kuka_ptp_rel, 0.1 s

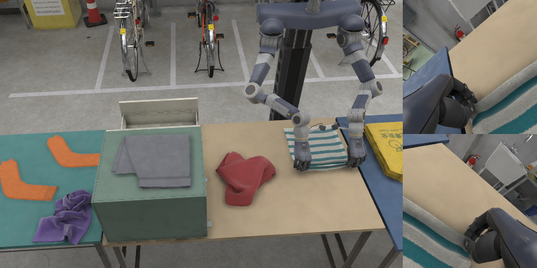R joints 22 59 -68 63 31 -62 39, 664 -123 829, 0 0 -100, 100 1 0, 0, tips 17 46 120, 20 61 126, 5 58 125, -12 54 122, -28 56 109. L joints 18 55 -61 63 24 -65 38, 661 106 829, 0 0 -100, -100 -1 0, 0, tips 15 -48 120, 23 -58 125, 3 -57 125, -12 -51 122, -28 -53 109. Torso joints 554. Base. Camera 1751 -643 2181, -70 2 -71, 5 100 -2

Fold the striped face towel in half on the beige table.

R: PTP_REL {A1 0.55, A2 0.33, A3 0.35, A4 1.79, A5 0.14, A6 -1.67, A7 0.11}
L: PTP_REL {A1 0.36, A2 0.37, A3 0.35, A4 1.69, A5 0.20, A6 -1.76, A7 0.03}
